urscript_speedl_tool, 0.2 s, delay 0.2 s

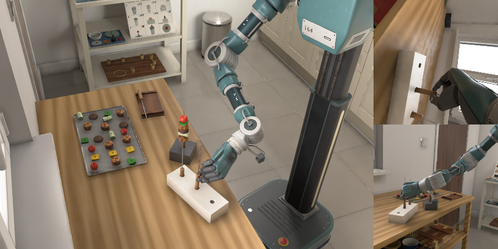R 62 954 912, -80 59 10, -15 -4 -99, 2, tips 15 35 124, 16 58 125, 7 45 63, -10 42 56, -22 42 50. Base. Camera 1820, 1 63 78, 100 -2 0

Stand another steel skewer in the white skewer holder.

speedl(in_tool([0.004, -0.002, 0.003, 0.00, 0.00, 0.00]), a=5)
rq_move(255)
set_thumb([0.000, 0.000, 0.000])
set_index([0.000, 0.000, 0.000])
set_middle([0.000, 0.000, 0.000])
set_ring([0.000, 0.000, 0.000])
set_little([0.000, 0.000, 0.000])
set_base([0.000, 0.000, 0.00])
